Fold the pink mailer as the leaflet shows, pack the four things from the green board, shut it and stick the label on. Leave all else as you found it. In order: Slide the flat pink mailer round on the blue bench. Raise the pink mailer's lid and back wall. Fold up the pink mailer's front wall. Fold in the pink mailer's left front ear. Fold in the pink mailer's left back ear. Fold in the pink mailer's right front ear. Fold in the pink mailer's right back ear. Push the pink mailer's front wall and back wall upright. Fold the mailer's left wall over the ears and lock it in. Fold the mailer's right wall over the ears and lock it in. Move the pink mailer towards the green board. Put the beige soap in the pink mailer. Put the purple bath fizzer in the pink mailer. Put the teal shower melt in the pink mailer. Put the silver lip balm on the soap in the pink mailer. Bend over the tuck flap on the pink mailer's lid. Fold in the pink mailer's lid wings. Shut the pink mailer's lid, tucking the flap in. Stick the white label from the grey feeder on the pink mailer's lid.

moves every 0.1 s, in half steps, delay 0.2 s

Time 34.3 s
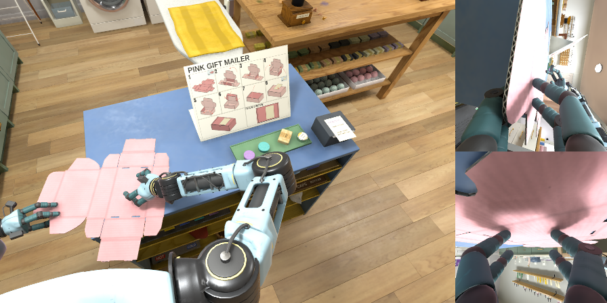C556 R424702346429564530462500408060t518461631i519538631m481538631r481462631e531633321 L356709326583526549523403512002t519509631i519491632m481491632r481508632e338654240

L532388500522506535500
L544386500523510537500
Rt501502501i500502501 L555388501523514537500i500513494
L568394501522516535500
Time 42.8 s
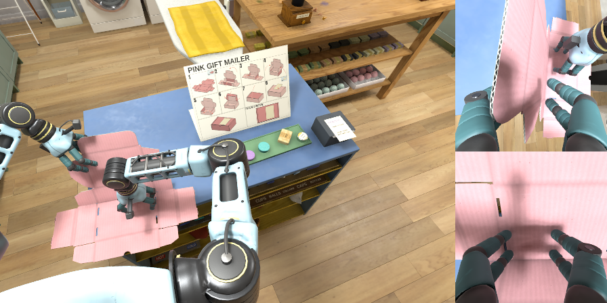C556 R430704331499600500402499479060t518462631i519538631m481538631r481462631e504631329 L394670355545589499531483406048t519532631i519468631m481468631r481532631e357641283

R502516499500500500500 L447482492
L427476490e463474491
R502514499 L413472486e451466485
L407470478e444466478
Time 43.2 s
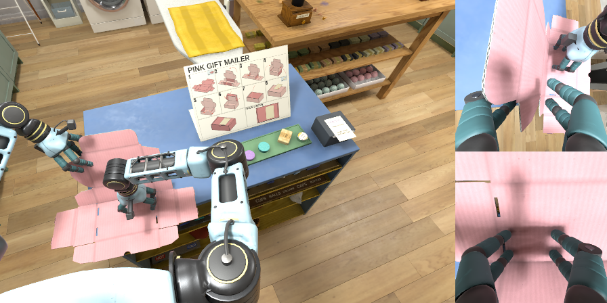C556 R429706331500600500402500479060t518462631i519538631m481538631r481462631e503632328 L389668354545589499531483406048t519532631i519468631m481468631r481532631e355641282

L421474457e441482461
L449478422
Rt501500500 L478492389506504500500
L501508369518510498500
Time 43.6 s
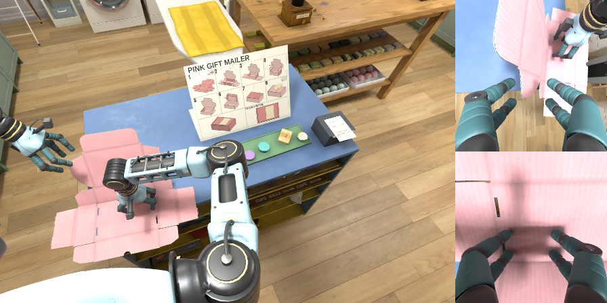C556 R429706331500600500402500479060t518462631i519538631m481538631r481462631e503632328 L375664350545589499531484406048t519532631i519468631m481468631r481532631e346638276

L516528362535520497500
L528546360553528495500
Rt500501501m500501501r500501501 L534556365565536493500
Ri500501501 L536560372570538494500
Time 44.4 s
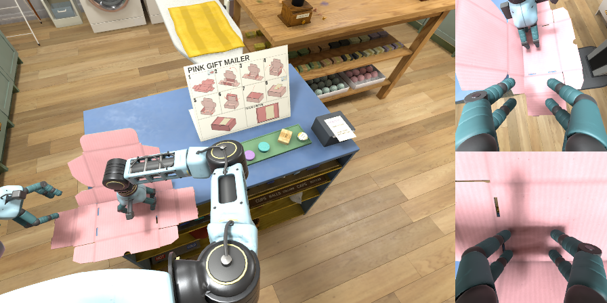C556 R429705331500600500402500478060t519461631i519537631m481537631r481461631e503632328 L378674315550582527511525404048t519532631i519468631m481468631r481532631e331644228

L537558400559532495500
L542564396559530495500
Ri500502500m500502500r500502500 L562570406548524499500
Rt500502500 L584570424534516500500
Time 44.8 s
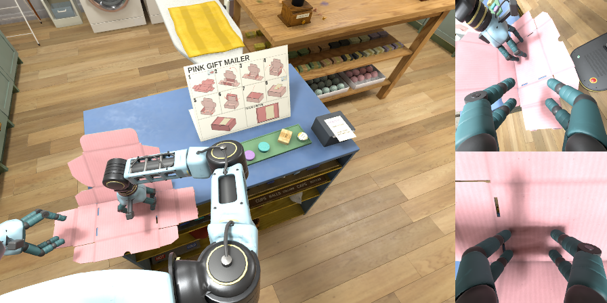C556 R429705331500600500402500478060t519462631i519538631m481538631r481461631e503632328 L384681300559568542496555416048t519532631i519468631m481468631r481532631e335640203

L608568445
Rr500502500 L619568459
Rr500502500 L616568468
L601568480
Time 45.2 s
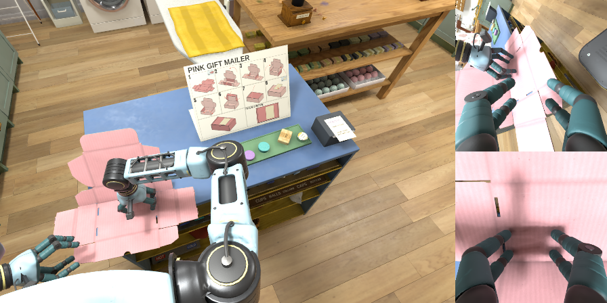C556 R429706331500600500402500478060t519462631i519538631m481538631r481462631e503632328 L395692288565557550489572432048t519532631i519468631m481468631r481532631e350644186

L569556498
L536542520
Ri500501501 L509524539
L495510548
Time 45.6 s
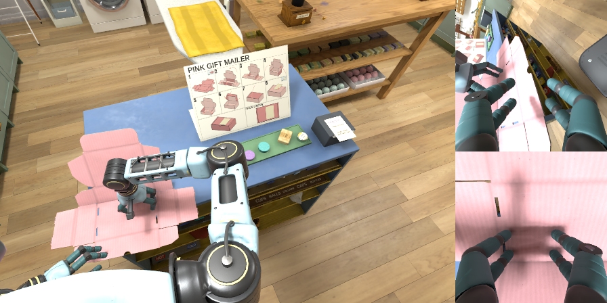C556 R430706331500600500402500478060t519462631i519538631m481539631r481462631e503632328 L412703284565557551489573433048t519532631i519468631m481468631r481532631e357651186

Rt501501500 L492502540
R501514497500500500500
hold
Rm500500501
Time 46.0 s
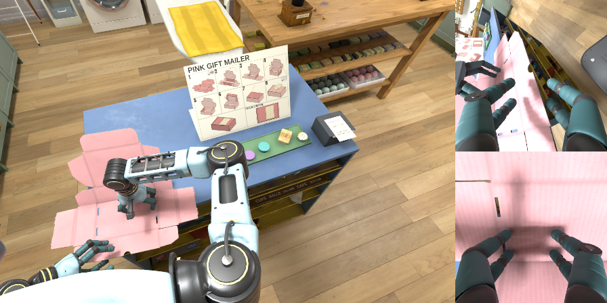C556 R430706331500600500402500478060t519462631i519538631m481539631r481462631e503632328 L412705290565557550489573432048t519532631i519468631m481468631r481532631e357655191

hold
Rt500500501
hold
Ri500501500m500499500
hold
Rt499500500 L501500502
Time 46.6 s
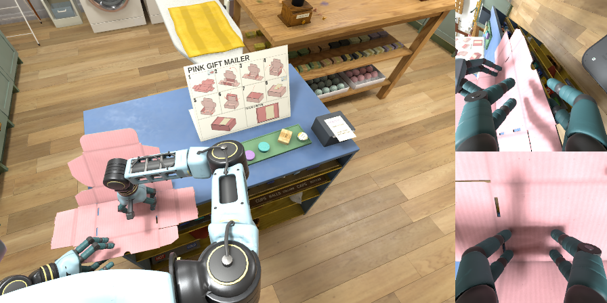C556 R429705331500600500402500478060t519462631i519538631m481538632r481462631e504632328 L411705291565557550489573432048t519532631i519468631m481468631r481532631e357656192

hold
Rt499501500
Rr500501500
Rr500499500 L500500500
hold
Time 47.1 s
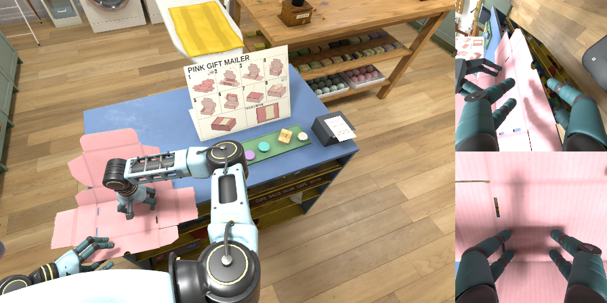C556 R429706331500600500402500479060t519462631i519537631m481538631r481463631e503632328 L411705292565557550489573432048t519532631i519468631m481468631r481532631e357656192

hold
Ri500502500 L501480504487496498500
Rm500500499 L501460510473492496500
L500446519463488495500e499526534
Ri500503501 L496444527456488495500e495534550
L494448533455486498500
Rm500500501r500498500 L492454540453484499500r500495499
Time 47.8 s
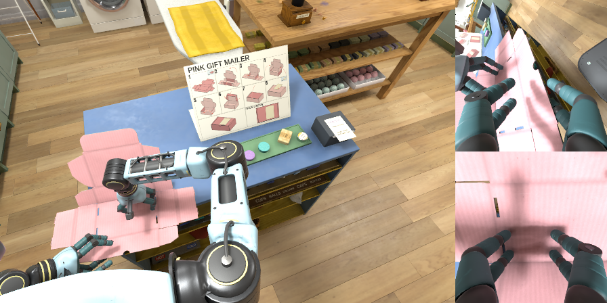C556 R429706331500600500402500479060t518462631i519537631m481538631r481463631e503632328 L411701292565561546492565425048t519532631i519468631m481468631r481534632e357658194

Rt500502501 L490460547454482500500
L488466552454480502500r500494499
Rr500498501 L488474559457480504500r500493499
Rr500500501 L486480561458478505500r500492499
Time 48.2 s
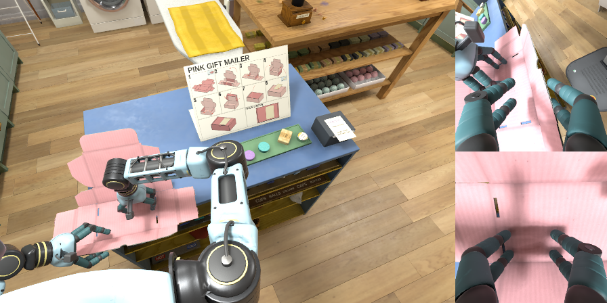C556 R429706331500600500402500478060t518461631i519537631m481538631r481462631e503632328 L410694299562570534500543410048t519532631i519468631m481468631r481536631e356666209

Ri500503501r500501500 L486490566458478507500r500491499
L484498568459476509500r500490498
L487510570467480509500r500489498
Rt500501500 L486518568475484508500r500488498
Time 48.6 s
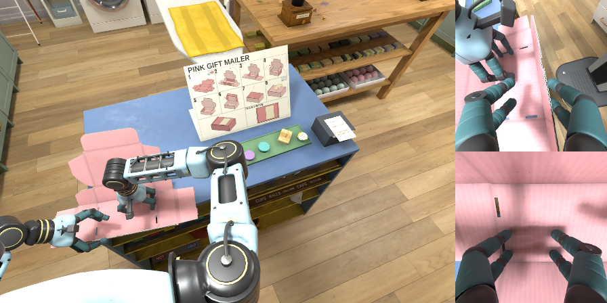C556 R429705331500600500402500479060t519462631i519539631m481538631r481461631e503632328 L408691307558578525509524403048t519532631i519468631m481468631r481537631e356669222

L492516551485490505500r500487498
Ri500501500 L496510527495494504500
Rt500502500 L501496483508504499500r500488499
R503514497 L501484445520512496500
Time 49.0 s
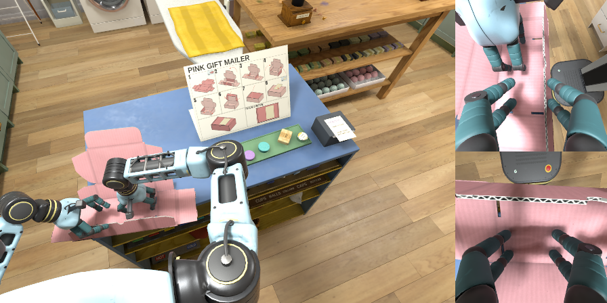C556 R429705331500600500402500479062t518462631i519540631m481538631r481462631e503632328 L405693316553583517517509402048t519532631i519468631m481468631r481534631e357670237

Ri500499500 L491484421528516495500e478488396
L477490417527516498500
Ri500498500 L461506426515510508500
Ri500497500 L449518441500502519500r500496499
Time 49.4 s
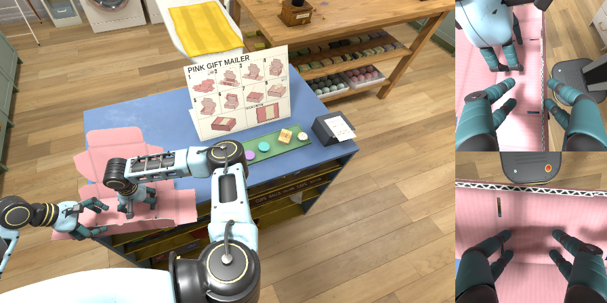C556 R429706331500600500402500479062t518462631i519541631m481538631r481462631e503632328 L405692312554582520514515402048t519532631i519468631m481468631r481529631e356669230

L443530455487494530500r500499500
Ri500496500 L441534469478488535500r500501500
L441536475472484537500r500505501
Ri500496500 L443536479470482537500r500507501
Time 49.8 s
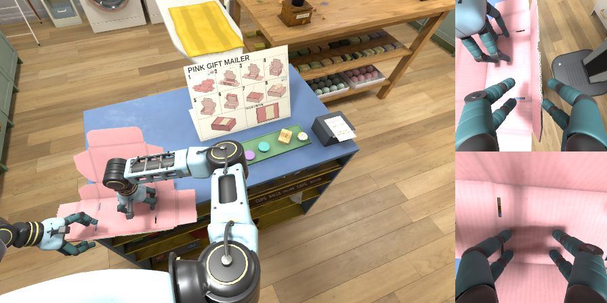C556 R429706331500600500402500479062t518462631i519540631m481538631r481462631e503632328 L397694301547586522511519402048t519532631i519468631m481468631r481524630e350665218

Ri500495500 L444534483470482537500
L446532488474484536500
Ri500495500 L454520507479488526500r500502500
Rr500500501 L463506527486492515500
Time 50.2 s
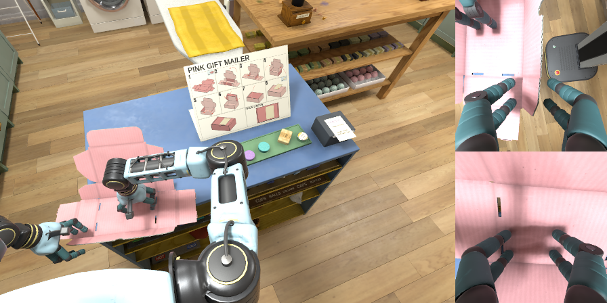C556 R429706331500600500402500479062t518462631i519540631m481538631r481462631e503632328 L387700298528595511517506402048t519532631i519468631m481468631r481530631e348664221

Ri500495501 L476492548492496502500r500501500
L488486561498498494500
Ri500495500 L509486565503500489500
Ri500495500 L525488563505500484500
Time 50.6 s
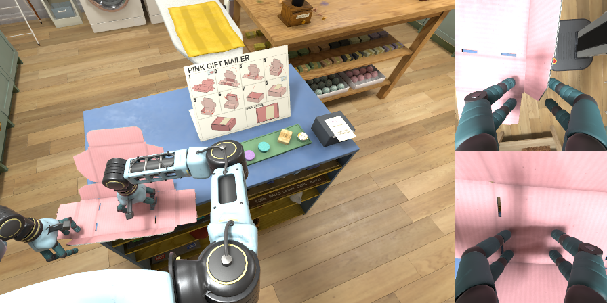C556 R429706331500600500402500479061t518462631i519539631m481538631r481462631e503632328 L381702300520598505521501402048t519532631i519468631m481468631r481531631e347664227

L544490557506500479500
L559492546506500479500
Rm500501500 L571496529506498481500
Rr500501500 L578502512506498485500
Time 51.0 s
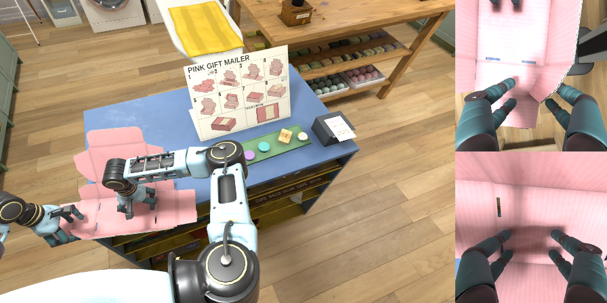C556 R429705331500600501402500479061t518461631i519538631m481537631r481461631e503632328 L384699311529596506521500402048t519532631i519468631m481468631r481532631e351666237

L579508497503498491500
L573510485
Rm500501500 L553510483t500500501
Rr500501500 L525504487
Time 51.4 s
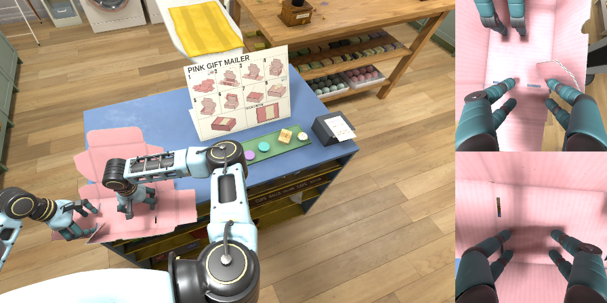C556 R429706331500600500402500479061t518462631i519538631m481538631r481461631e503632328 L394699313535593508522501402048t519532631i519468631m481468631r481532631e355669238

Rm500501500 L484498490
Rt500503500 L447492492501500502500
L420492486498500507500t500501500
Rm500501500 L405492487497500511500
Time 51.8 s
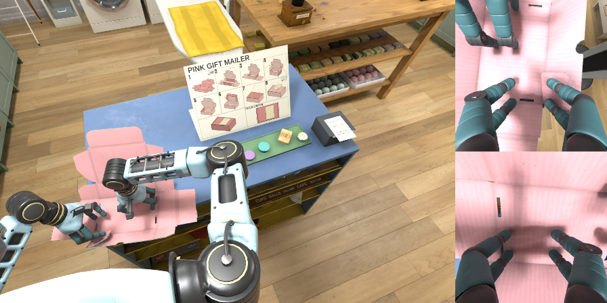C556 R429706331500600500402500478060t518462631i519538631m481538631r481462631e503632328 L399700311536593509522500402047t519531632i519468631m481468631r481531631e356669236

L396496498497500511500
Rt501502500i500494500 L390498517499500509500e468476504
L387498535498500507500e473478519
L390500549
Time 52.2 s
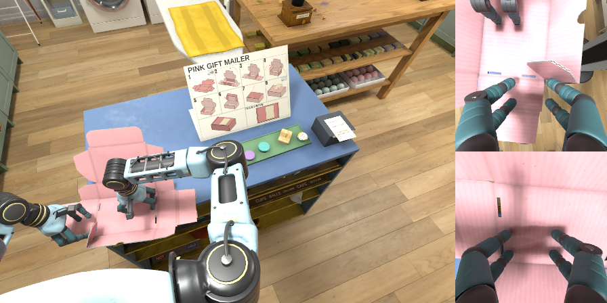C556 R429706331500600500402500478060t518462631i519539631m481538631r481462631e503632328 L387699310532594508522501402048t519532632i519468631m481468631r481532631e351666234

L410504565497500511500
L434512583497500516500
L458516596497500522500
Rt500502501i500494501 L478518600497500524500
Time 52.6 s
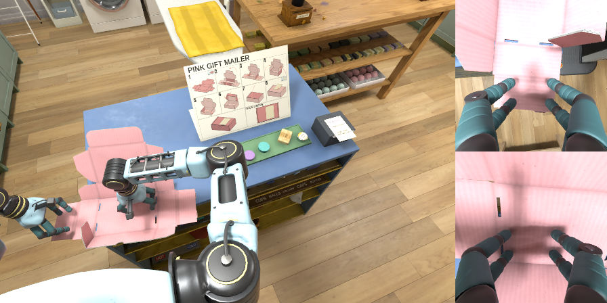C556 R429706331500600500402500478060t519462631i519538631m481538631r481462631e503632328 L370700316530595507522500402048t519532632i519468631m481468631r481532631e347663238

L510514577498500520500
L543508547
Rr500502500 L563502517
L566496497501500502500
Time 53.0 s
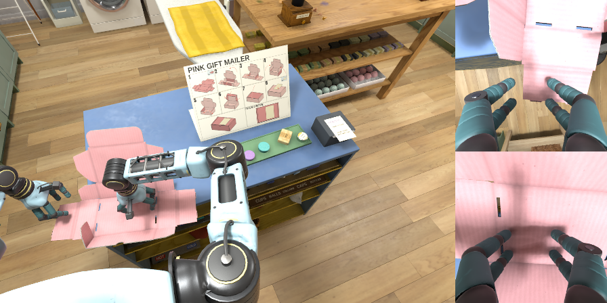C556 R429705331500600500402500478060t519462631i519538631m481538631r481462631e503632328 L364702330520598504522500402048t519532632i519468631m481468631r481532631e349661252

Rm500499500 L553488474501500497500
L538484456503500495500
Rt499504500i500496500r500499500 L534482443503500491500
L537486439503502489500i500502500
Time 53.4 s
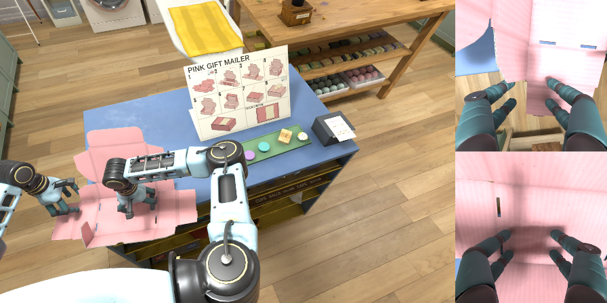C556 R429705331500600500402500478060t519461631i519537631m481539631r481463631e503632328 L372702331517598504522501402049t519532632i519467631m481468631r481532631e352662255

Rt499505500i500498500 L546490447501502485500i500503500
L556490459502502480500i500504500
Rt499506499i500499500 L563492475501502479500
L568494488503502478500
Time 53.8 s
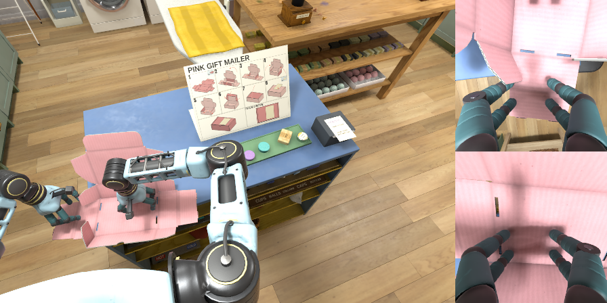C556 R429706331500600500402500479059t519460631i519536631m481538631r481463631e503632328 L379699322524597507522502403049t519532632i519467631m481468631r481532631e351665245

Ri500500501 L571498506503502482500
Rt500503500 L569502519502500487500
Ri500501501 L566510533501500491500
Rr500499501 L557514540t500500499
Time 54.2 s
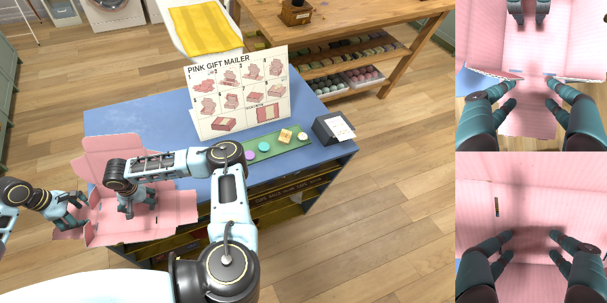C556 R429706331500600500402500479055t518464630i519536631m481538631r481462631e503632328 L387698320533594508522501402047t519532632i519469631m481468631r481532631e354667244

Rt501501501i500502501 L540514533
Rt501500501r500498501 L516508518i500499500
Rt501499501i500502501 L480498498501500502500
Ri500503501 L445492486i500498500
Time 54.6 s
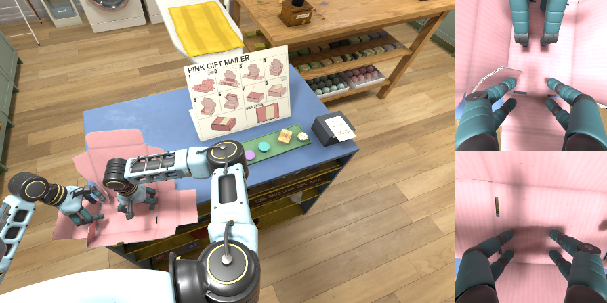C556 R429706331500600500402500479055t518465631i519536631m481538631r481463631e503632328 L397700326537593509522500402046t519532631i519470631m481468631r481532631e359668249

Rt501498500 L420490480499500509500
Rt501497500 L411492479496500514500
Ri500504500r500498500 L432496484
Rt500497500
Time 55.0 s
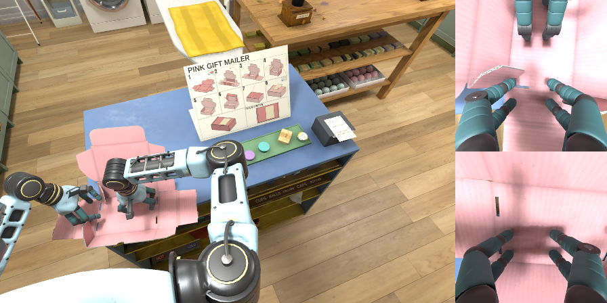C556 R429705331500600500402500478055t519465631i519536631m481538631r481462631e503632328 L391699325535593509522501402047t519532631i519469631m481468631r481532631e356668248

Ri500505500 L484498497
Rt500497501i500506501
Rt500496501m500501500
Ri500507501
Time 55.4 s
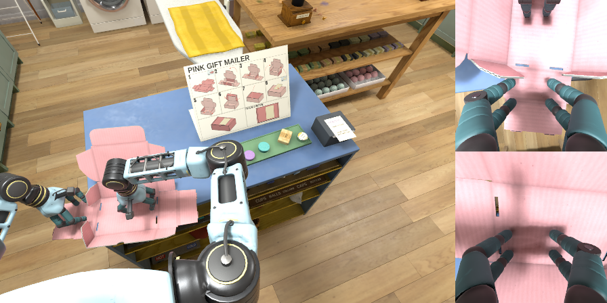C556 R429706331500600500402500478056t519464631i519536631m481538631r481462631e503632328 L382699323531595507522501402048t519532631i519468631m481468631r481532631e352666246

L497500497501502497500t500506500i500494500m500494500r500506500
Rt500495501 L468500485503508476500
Ri500508501 L435500475508514453500
L406500470514510432500r500503500
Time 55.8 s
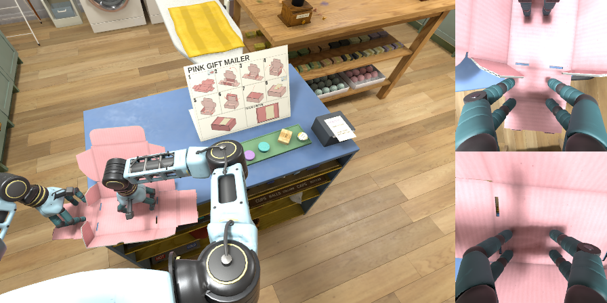C556 R429706331500600500402500478056t519464631i519536631m481538631r481462631e503632328 L382699323531595507521501402052t519534631i519466631m481466631r481534631e352665246

Rt499494500i500508500 L391502470519504422500
Rt499493500r500500501 L386502474519492418500
Ri500509500r500501500 L388506478519486418500
Ri500509501 L397516481517482425500
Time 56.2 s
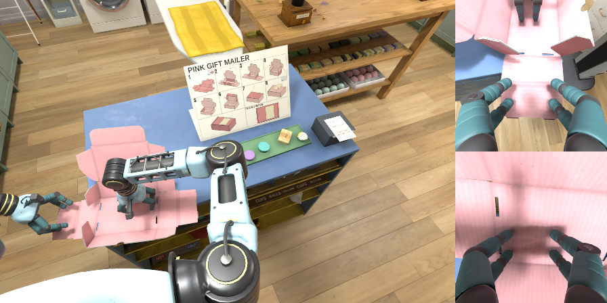C556 R429705331500600500402500478057t519463631i519536631m481538631r481461631e503632328 L369699318561578510516500401059t519538631i519463631m481462631r481538631e349664239

Rt500496500 L411530485516482434500
Rt500502500i500497500m500495500r500505500 L436554490512486452500
Rt500507499i500489499m500488499r500511499 L460576494506490468500
Rt500513499i500481498m500482498r500518498 L480596498
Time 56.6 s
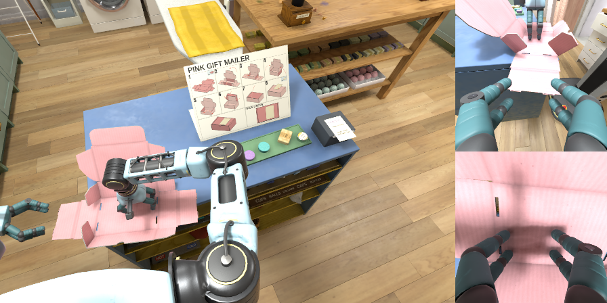C556 R429706331500600500402500478063t518460631i519539631m481538631r481461631e503632328 L352702315587544524526501403059t519538631i519463631m481462631r481538631e348663241

Rt500513498i500480497m500483497r500519497 L498602501
Rt500507500i500488499m500493499r500511499 L528578503
Rt500501500i500497500m500503501r500500501 L556544505
Rt500498501i500504501m500509502r500493501 L576510507499502504500
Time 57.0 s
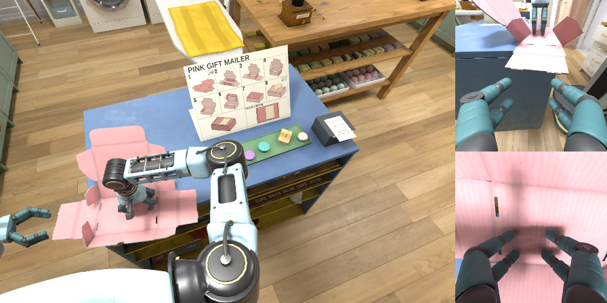C556 R429706331500600500402500478043t518468630i519528630m481523629r481475629e503632328 L349715315589536527528501404059t519538631i519463631m481462631r481538631e348661250

R504512499t500497501i500506501m500509501r500491501 L578484506499502504500
Rt500496501i500507501m500510501r500490501 L559444506499508509500
Ri500508501m500510501r500492501 L537410505496514514500
Rt500495501r500493501 L532382506495520518500
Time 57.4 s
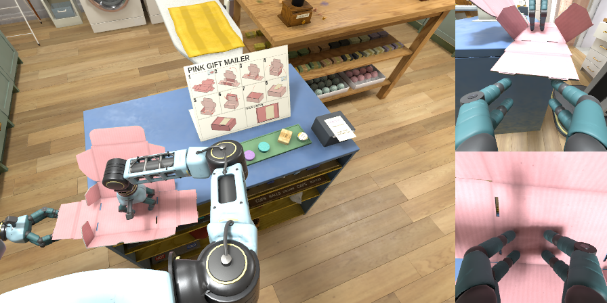C556 R429706331500600500402500478042t518469630i519527629m481526629r481473630e503632328 L360717317589538526527501404059t519538631i519463631m481462631r481538631e352665247

Ri500507501m500507501r500494501 L538374507494522521500e476488478
Rr500494501 L560376510495520523500t500500501e473484482
Rt500495501i500506501m500506501 L579388510495516523500e479486488
L598406510497510522500
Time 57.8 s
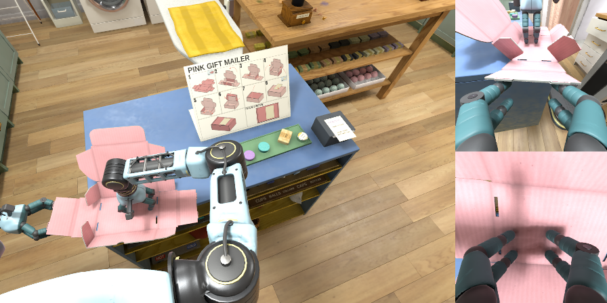C556 R429706331500600500402500478046t518468630i519531630m481531630r481469630e503632328 L366698318586549515517501401059t518538631i519463631m481462631r481538631e350666240

Ri500506501 L601422511497504522500
Rr500495501 L557436507496502527500t500501500
L497442499496500533500
L441438492495500542500e437444506
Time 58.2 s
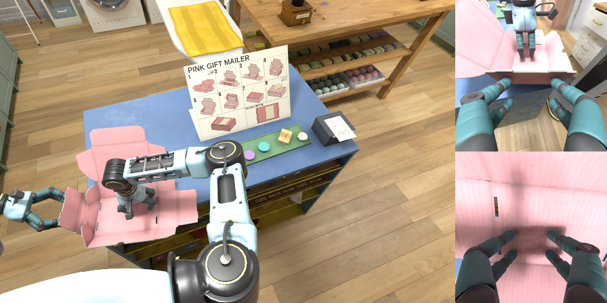C556 R429706331500600500402500478048t518468630i519532630m481532630r481468630e503632328 L378686319580559511513500401059t518538632i519463631m481462631r481538631e349665239

R508508499m500504501 L416436488496504546500e419422503
R520476498500508500500e523484505 L446450495504522545500i500499500e428422519
R538444494501516502500e542468507 L494470500513546540500e453436536
R548424486499530503500 L538488507519566534500e477454552
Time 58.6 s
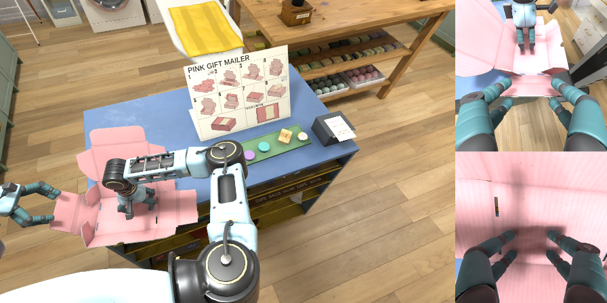C556 R429706331500600500402500478050t518467630i519533630m481533630r481467630e503632328 L371677318565575509512501401060t518538632i519462631m481462631r481538631e342659240

R554426480497546503500t500498500i500502500m500502500r500497500 L559494508523576532500e488462561
R556446471493564504500 L566498508525578532500e498468566
R556464467491578505500 L566500510525580532500e503468566
R555478463489586506500 L566502510523580530500e508470569
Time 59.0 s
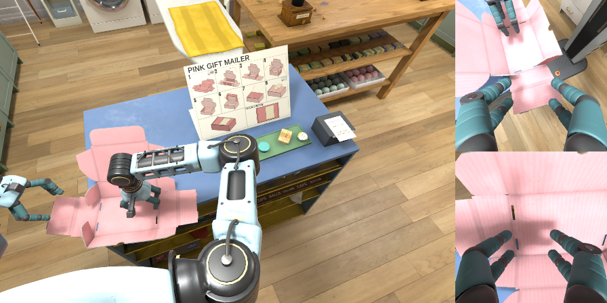C556 R436696329499600500400499495058t518463631i519537631m481537631r481463631e511627329 L375675319551586497478510403060t518538632i519462631m481462631r481538631e336650246

R555486463489588506500 L568502509523580530500e510466568
R555488461492590507500 L568502509523580530500e514468569
R555490461492588507500 L568500507525580530500e515464565
R555490461492588507500 L572502508525582532500e522466568
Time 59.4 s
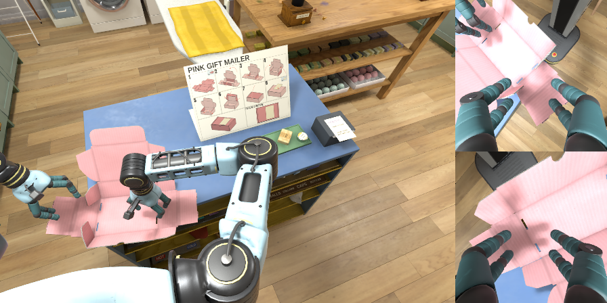C556 R445692323494600496410496544059t518462631i519537631m481537631r481462631e524627326 L385676321530595490434514426061t518538632i519462631m481462631r481538631e337644259

R553490462489588506500 L572504508525582532500
R552490460489588506500 L574514507525578530500
R553490462489588506500 L572524508521570527500
R553490462492588507500 L570544507515552520500
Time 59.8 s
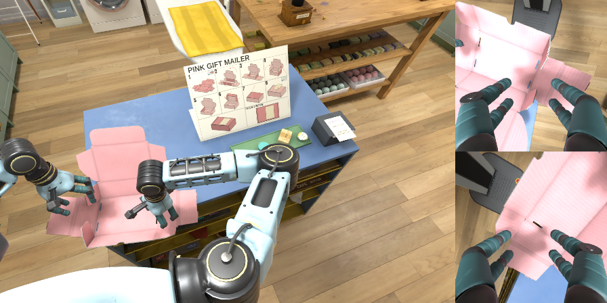C556 R452691318489599496436496576059t518462631i519537631m481537631r481462631e533627323 L395677322513599493410509458061t518538632i519462631m481462631r481538631e340640267

R549490463492584507500 L565562506511534513500
R535492472493562504500 L561588505
L554606505
R508498491 L539612502
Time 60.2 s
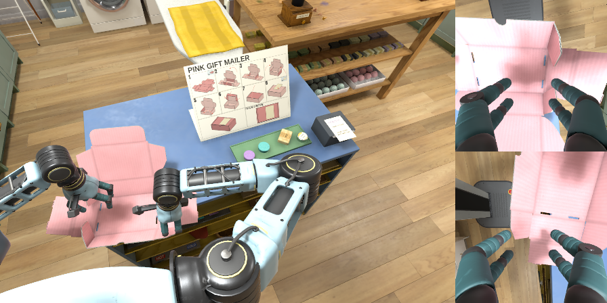C556 R461689312483598498481499598059t518462631i519537631m481537631r481462631e546627315 L406685324500600500401500486061t518538632i519462631m481462631r481538631e348642275

L521606501502500499500
L510588499
L503570497
L501544496
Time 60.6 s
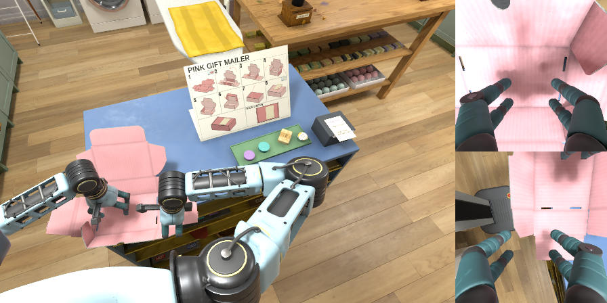C556 R462689311483598498487500599059t518462631i519537631m481537631r481462631e547627314 L411700325500600500401500487061t518538632i519462631m481462631r481538631e353647276

L499524496
Lt500499500
hold
Lm500499501
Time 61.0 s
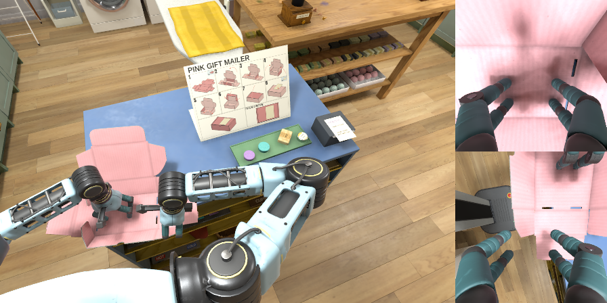C556 R462689311483598498487500599059t518462631i519537631m481537631r481462631e547627314 L412706325500600500401500487061t518539631i519462631m481463631r481538631e354649274

hold
Li500500501
Lt500498500
R498500501
R496500501
Li500500501m500499501
Lr500501501
